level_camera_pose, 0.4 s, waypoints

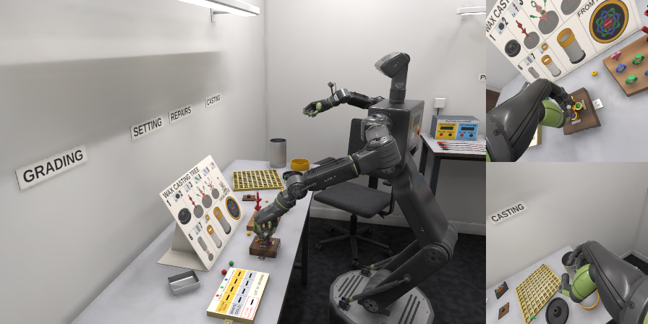R 341 377 1888, -69 57 -44, -53 1 85, 8, tips 18 30 106, 18 64 107, 6 43 74, -10 40 66, -21 39 59. L 61 638 1065, 1 100 -1, 99 -1 -14, 2, tips 16 -39 124, 24 -61 126, 6 -52 124, -10 -44 56, -22 -42 51. Base. Camera 697, -1 32 95, 100 3 0
R585594722431557456447501585008t500500500i500500500m500500500r500500500l500500500 L515660516501600499599499486002t500500500i500500500m500500500r500500500l500500500 B500500500

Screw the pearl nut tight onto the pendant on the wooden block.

L515660517502600500579499438000t501495498i497512496r500501500
